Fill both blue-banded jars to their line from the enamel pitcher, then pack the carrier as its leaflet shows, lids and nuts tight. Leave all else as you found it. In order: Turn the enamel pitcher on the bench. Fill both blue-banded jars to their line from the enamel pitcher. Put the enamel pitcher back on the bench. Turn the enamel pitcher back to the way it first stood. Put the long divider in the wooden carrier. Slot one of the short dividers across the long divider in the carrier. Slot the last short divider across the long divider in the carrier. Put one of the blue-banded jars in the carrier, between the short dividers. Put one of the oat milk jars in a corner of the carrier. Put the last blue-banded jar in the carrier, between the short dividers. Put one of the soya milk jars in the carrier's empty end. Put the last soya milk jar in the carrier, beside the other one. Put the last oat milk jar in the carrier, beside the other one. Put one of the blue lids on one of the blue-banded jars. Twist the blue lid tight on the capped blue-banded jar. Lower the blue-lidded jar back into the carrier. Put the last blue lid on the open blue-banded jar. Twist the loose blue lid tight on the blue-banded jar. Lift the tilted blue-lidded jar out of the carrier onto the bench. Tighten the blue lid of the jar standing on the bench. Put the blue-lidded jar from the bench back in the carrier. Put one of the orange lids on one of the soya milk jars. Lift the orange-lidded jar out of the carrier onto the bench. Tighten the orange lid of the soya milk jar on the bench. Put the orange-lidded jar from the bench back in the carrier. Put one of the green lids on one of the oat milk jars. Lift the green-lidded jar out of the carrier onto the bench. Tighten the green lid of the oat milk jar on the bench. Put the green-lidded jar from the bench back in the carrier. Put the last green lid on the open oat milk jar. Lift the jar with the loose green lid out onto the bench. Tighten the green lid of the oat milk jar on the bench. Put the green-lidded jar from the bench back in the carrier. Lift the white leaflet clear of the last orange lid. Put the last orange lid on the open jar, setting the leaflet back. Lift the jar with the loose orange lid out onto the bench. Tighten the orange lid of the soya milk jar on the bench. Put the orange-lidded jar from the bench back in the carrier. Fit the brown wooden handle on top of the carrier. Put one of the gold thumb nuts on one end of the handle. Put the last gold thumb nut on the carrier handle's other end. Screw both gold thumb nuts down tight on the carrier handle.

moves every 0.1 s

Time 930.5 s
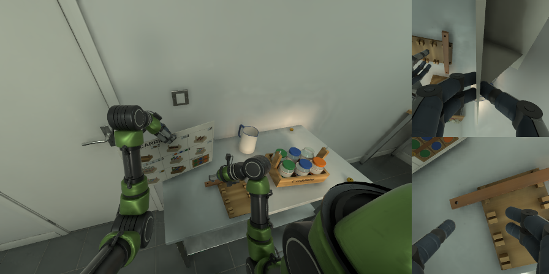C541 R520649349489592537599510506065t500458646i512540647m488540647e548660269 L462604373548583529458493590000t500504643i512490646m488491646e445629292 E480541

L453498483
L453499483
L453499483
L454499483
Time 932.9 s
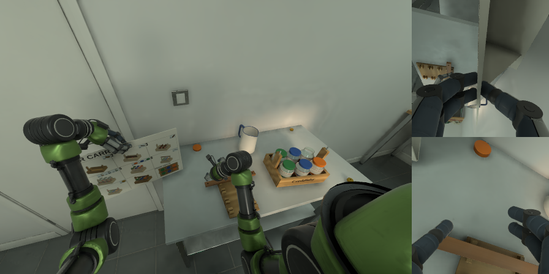C541 R511653371488571569569456557072t500455646i512544647m488544647e546659275 L421604360548583528458493590000t500505643i512490646m488492646e419632285 E480541

R484507534520465477500
R485506533519465476500
R485505533518465475500
R485505532517465474500
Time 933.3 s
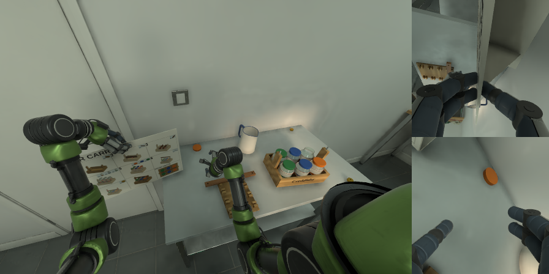C541 R505655383476559577526428564072t500455646i512544647m488544647e543658281 L421604360548583528458493590000t500505644i512491646m488492646e419632285 E480541

R485506531515465474500
R485506530513465473500
R485506530512464473500
R486505529510464473500
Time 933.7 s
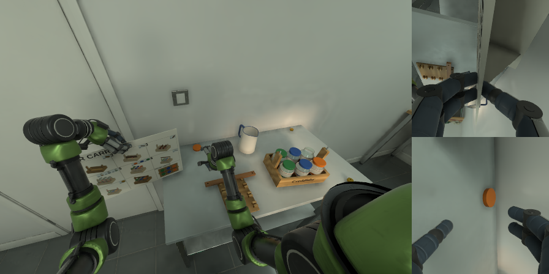C541 R500658393462557573476418552072t500455646i512544647m488544647e540655290 L421604359548583528458493590000t500505644i512491646m488492646e419632285 E480541

R487505529509464473500
R487504528507464472500
R487504527506463472500
R488504526504463472500
